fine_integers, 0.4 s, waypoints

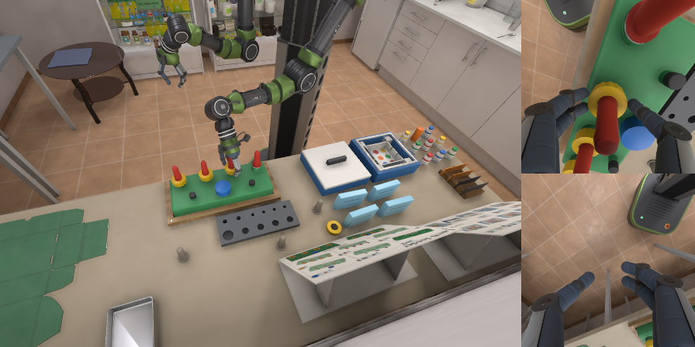R 397 -391 212, 0 0 -100, -37 93 0, 37, tips 0 -28 146, 12 27 147, -12 26 147. L 597 47 100, 0 -1 -100, 44 90 -1, 54, tips 0 36 146, 12 -35 147, -12 -35 146. Base. Camera 1076 426 814, -56 -29 -78, -51 86 4
39652,-39111,21194,5966,-30843,-2,3733,0,-2798,14562,1151,2662,14675,-1152,2628,14696,59718,4683,9957,7147,30510,-188,5394,0,3630,14563,1152,-3495,14654,-1151,-3451,14639,0,0,0

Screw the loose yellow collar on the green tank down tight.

39728,-39078,21179,6072,-30811,85,3819,0,-2886,14560,1152,2708,14683,-1151,2618,14702,59690,4720,10015,-3942,31113,113,4400,0,3184,14565,1151,-3045,14654,-1151,-3001,14639,14,-14,-1
